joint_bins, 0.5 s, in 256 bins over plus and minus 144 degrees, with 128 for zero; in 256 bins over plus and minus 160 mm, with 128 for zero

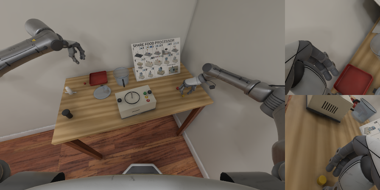R joints 49 56 -58 75 110 -57 -67, 661 -327 42, 0 1 -100, 20 98 2, 28, tips 15 29 134, 26 73 135, 7 73 135, -11 44 71. L joints 55 70 -50 97 68 -59 29, 732 395 283, 0 0 -100, -98 20 0, 33, tips 15 -26 134, 25 -75 135, 7 -75 135, -11 -44 72. Torso joints 835. Base. Head 0 52. Camera 132 0 686, 62 0 -79, 0 -100 0

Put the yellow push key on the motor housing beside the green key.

127 126 128 126 127 129 127 68 128 128 128 128 128 128 128 128 128 128 128 128 128 128 128 128 128 128 128 80 128 128 128 128 128 128 128 128 128 128 128 128 128 128 128 128 128 128
